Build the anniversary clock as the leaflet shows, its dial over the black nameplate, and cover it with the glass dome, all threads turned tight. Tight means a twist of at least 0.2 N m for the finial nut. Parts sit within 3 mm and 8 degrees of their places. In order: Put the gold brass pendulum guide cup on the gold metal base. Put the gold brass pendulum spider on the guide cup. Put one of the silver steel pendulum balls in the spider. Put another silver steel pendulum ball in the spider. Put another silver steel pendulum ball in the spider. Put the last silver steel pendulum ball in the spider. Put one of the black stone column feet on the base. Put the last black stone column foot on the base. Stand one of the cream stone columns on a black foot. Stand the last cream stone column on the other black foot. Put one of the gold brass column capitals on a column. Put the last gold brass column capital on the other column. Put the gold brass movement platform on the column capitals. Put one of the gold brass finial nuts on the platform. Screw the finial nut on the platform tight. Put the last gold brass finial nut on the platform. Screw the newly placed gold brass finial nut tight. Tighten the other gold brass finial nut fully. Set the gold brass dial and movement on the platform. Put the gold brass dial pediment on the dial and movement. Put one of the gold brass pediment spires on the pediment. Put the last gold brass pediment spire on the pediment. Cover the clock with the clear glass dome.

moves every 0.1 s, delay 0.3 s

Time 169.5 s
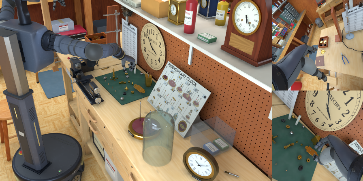C533 R486740681506600499579496561023t515528624i523566626m506566625r490540566l478539560e446665590 L355668798500600500452500412096t515512623i521394624m504394625r487393622l472396602e270656778

R468507542501501501500
R468507540501501501500
R470506536502501500500
R476504527
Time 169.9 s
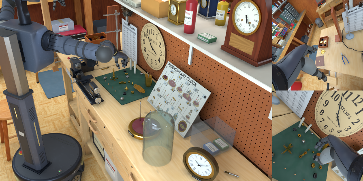C533 R473743700505600501580495560023t515528624i523566626m506566625r490540566l478539560e457674604 L355668798500600500452500412096t515512623i521394624m504394625r487393622l472396602e270656778

R483504518
R489508511500500501500
R494512506
R498515502
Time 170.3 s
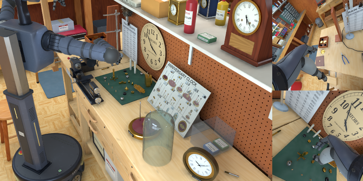C533 R461745715505600503581494559023t515528624i523566626m506566625r490540566l478539560e465685621 L355668798500600500452500412096t515512623i521394624m504394625r487393622l472396602e270656778

R500514500e501500502
R500508500
hold
hold
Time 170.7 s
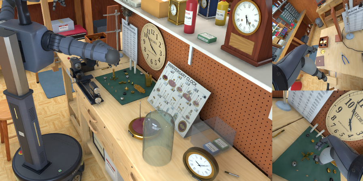C533 R459751717504600502581495559023t515528624i523566626m506566625r490540566l478539560e466688626 L355668798500600500452500412096t515512623i521394624m504394625r487393622l472396602e270656778

hold
R500506500
R499512500
R499515500
R500515500
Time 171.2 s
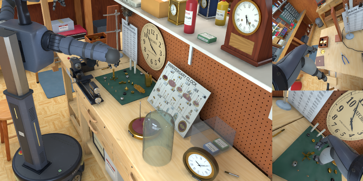C533 R459752717504600503581495559023t515528624i523566626m506566625r490540566l478539560e466688627 L355668798500600500452500412096t515512623i521394624m504394625r487393622l472396602e270656778

R500514500
R500512499
R500507499
hold
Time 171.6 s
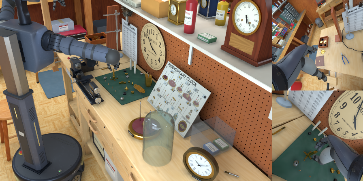C533 R459758717504600503581495559023t515528624i523566626m506566625r490540566l478539560e466690628 L355668798500600500452500412096t515512623i521394624m504394625r487393622l472396602e270656778

hold
Rt500504500i500495500m500496500
Rt500505500m500495500
Ri500494500m500495500
Rt500504500i500494500m500495500
